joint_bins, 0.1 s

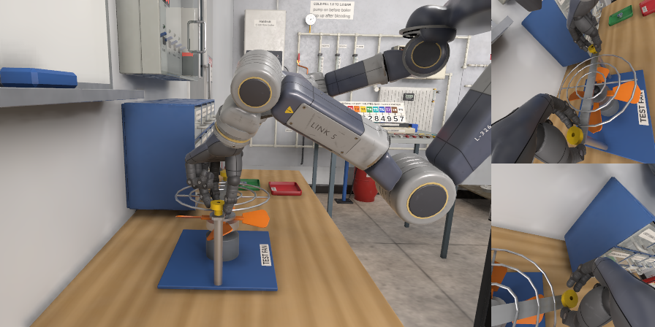R joints 21 73 -87 82 36 -93 95, 576 -112 168, 1 1 -100, 81 -58 0, 33, tips 15 23 124, 24 71 125, 6 71 125, -10 41 63, -21 39 59. L joints -10 41 18 79 19 -97 -51, 570 122 167, 0 0 -100, -62 78 0, 33, tips 15 -23 124, 24 -71 126, 7 -71 126, -10 -40 66, -21 -39 60. Torso joints 537. Base. Camera 521 693 359, 1 -98 -21, -100 -1 2

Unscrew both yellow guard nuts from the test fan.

110 127 140 102 129 107 157 86 128 128 128 128 128 128 128 128 128 128 128 129 128 128 128 136 142 120 101 139 114 91 87 128 128 128 128 128 128 128 128 128 128 128 128 128 128 128 128 128 128 128
